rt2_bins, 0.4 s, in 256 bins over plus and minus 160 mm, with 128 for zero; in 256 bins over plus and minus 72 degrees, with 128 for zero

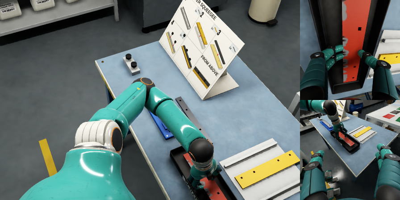R 335 -46 242, 24 86 -45, 96 -26 2, 126, tips 0 -75 146, 12 74 147, -12 74 147. L 356 284 29, 19 5 -98, 90 40 20, 34, tips 0 28 146, 12 -23 146, -12 -23 146. Base. Camera 141 -238 1120, 2 63 -77, 100 -3 1

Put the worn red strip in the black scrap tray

0 128 128 128 128 128 128 0 128 128 128 128 128 128 128 128 128 128 128 125 128 128 128 217 128 128 128 128 128 128 128 128 128 128 128 128
